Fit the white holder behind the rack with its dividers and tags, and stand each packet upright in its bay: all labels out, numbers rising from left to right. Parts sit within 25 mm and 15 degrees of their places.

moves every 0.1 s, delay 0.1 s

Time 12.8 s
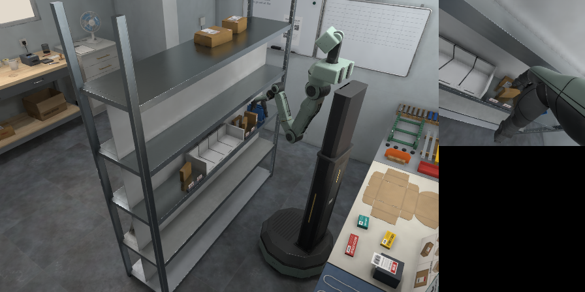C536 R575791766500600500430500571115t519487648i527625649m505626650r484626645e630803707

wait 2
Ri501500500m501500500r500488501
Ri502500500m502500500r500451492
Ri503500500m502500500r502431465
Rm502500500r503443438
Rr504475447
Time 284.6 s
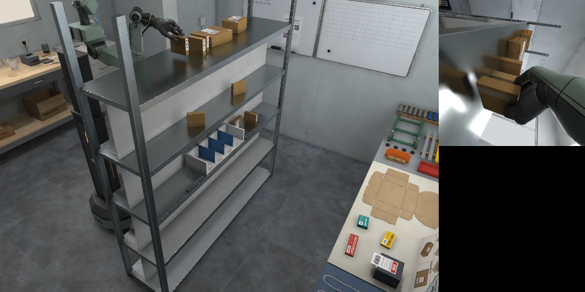C536 R441644716573549452555501584022t520535648i531576650m508576649r487552567e365691734

R499512501
R499505501
hold
R500502500
hold
Rt501511497i499494498m500494497
Rt500504499i500498499m500498499
R500501500t500499500i500501500m500501500
R500500500
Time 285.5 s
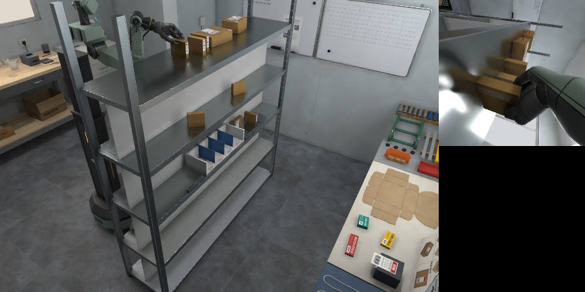C536 R441648716573549452555501584023t519534648i531577649m508577649r487552567e365697734

Ri500501500m500501500
R500499500t500499500i500501500m500501500
R500497500t500497500i500503500m500503500
R500489500t500492500i500507500m500507500r500499504
R500479500t500490500i500510500m500510500r500498506
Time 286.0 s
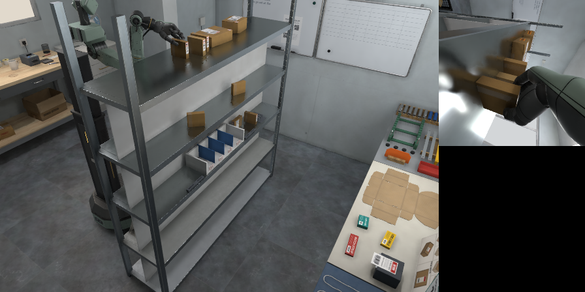C536 R441647716572550452555501584030t519531648i531580650m508580649r487552567e365696734

R499472501t500493500r500499506
R499471501r500499506
R499481501r500499506
hold
Rr500499503
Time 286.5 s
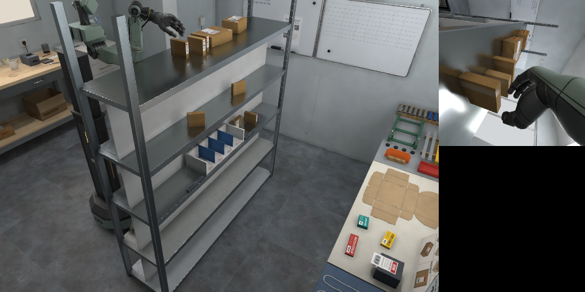C536 R441635717572550452555501584047t519523648i531589650m508589649r487549578e365684734

hold
hold
hold
R499499501
hold
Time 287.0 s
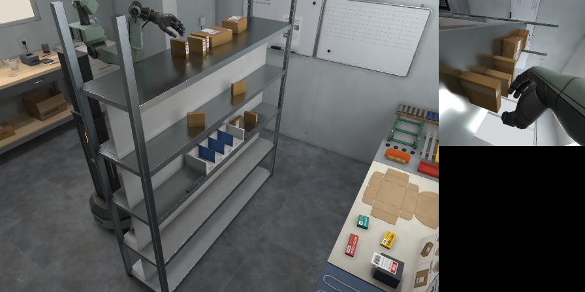C536 R441635716572550452555501584047t519523648i531589650m508589649r487548580e365684734

R500500501
R500500501
hold
hold
R490499509499499499500
R481500519498498497500
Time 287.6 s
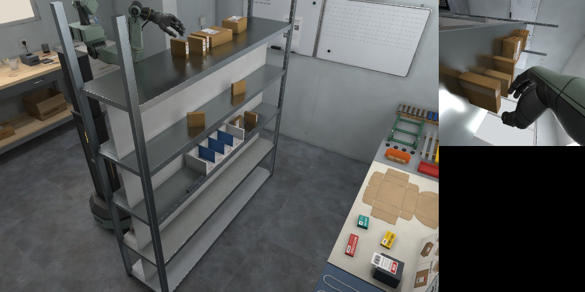C536 R441635717572550452555501584047t519523648i531589650m508589649r487548580e365684734

R477505529496496495500
R476510536494495494500
R476516540494495493500
R478523542495494492500
R480528544496494493500
